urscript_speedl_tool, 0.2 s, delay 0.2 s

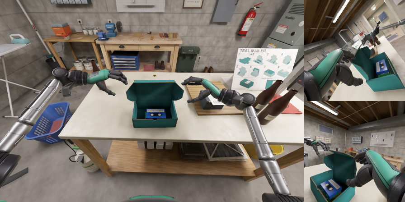R 169 336 420, -81 55 19, -25 -63 74, 73, tips 15 3 124, 21 91 126, 4 91 126, -13 91 122, -27 89 109. L -159 324 438, 61 77 17, -74 64 -21, 73, tips 15 -3 124, 21 -91 126, 4 -91 126, -12 -91 122, -27 -89 109. Base. Head 0 42. Camera 1439, 0 68 73, 100 0 0

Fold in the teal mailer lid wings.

speedl(in_tool([-0.019, 0.036, -0.018, 0.19, -0.07, -0.69]), a=5) # right
rq_move(60) # right
set_thumb([0.000, 0.000, 0.000]) # right
set_index([0.000, 0.000, 0.000]) # right
set_middle([0.000, 0.000, 0.000]) # right
set_ring([0.000, 0.000, 0.000]) # right
set_little([0.000, 0.000, 0.000]) # right
speedl(in_tool([-0.004, -0.008, -0.001, 0.02, 0.01, 0.01]), a=5) # left
rq_move(61) # left
set_thumb([0.000, 0.000, 0.000]) # left
set_index([0.000, 0.000, 0.000]) # left
set_middle([0.000, 0.000, 0.000]) # left
set_ring([0.000, 0.000, 0.000]) # left
set_little([0.000, 0.000, 0.000]) # left
set_base([0.000, 0.000, 0.00])
set_head([0.00, 0.00])
